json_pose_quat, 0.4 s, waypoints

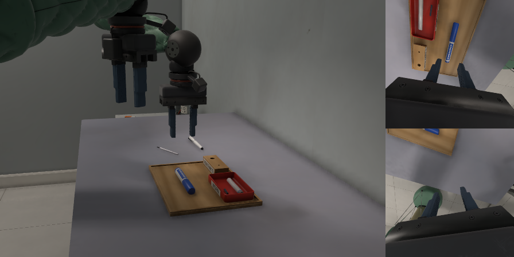R 736 -214 269, 0 0 -100, 49 -87 1, 50. L 889 -30 143, 0 0 -100, -100 1 0, 40. Camera 645 -961 411, 27 93 -26, 96 -28 1
{"right": {"position": [0.736, -0.214, 0.269], "rotation": [0.003, 0.968, 0.251, 0.001], "gripper": 0.050}, "left": {"position": [0.889, -0.030, 0.143], "rotation": [0.000, 0.704, -0.710, -0.003], "gripper": 0.040}}

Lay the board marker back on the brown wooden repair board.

{"done": true}
